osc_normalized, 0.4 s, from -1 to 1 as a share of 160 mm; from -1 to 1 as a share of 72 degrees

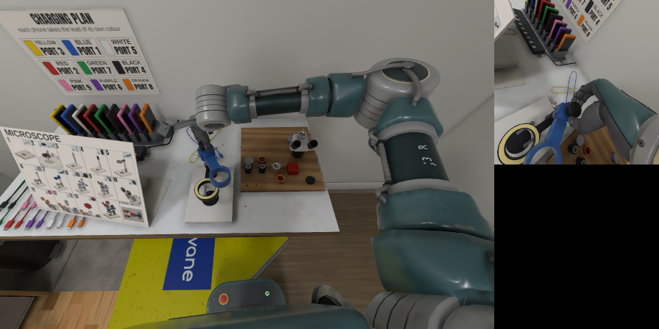R 522 79 205, -1 0 -100, 91 41 0, 24, tips 13 27 124, 24 67 125, 6 65 124, -10 41 57, -21 40 52. Base. Head -6 55. Camera 120 -15 639, 58 -6 -81, -10 -99 -1

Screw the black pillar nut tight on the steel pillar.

[-0.002, -0.010, -0.001, -0.005, -0.003, -0.655, 0.81, 0.000, 0.000, 0.000, 0.000, 0.000, 0.000, 0.000, 0.000, 0.000, 0.000, 0.005, -0.007, 0.000, 0.000, 0.000, 0.000, 0.000, 0.000, 0.000, 0.000]
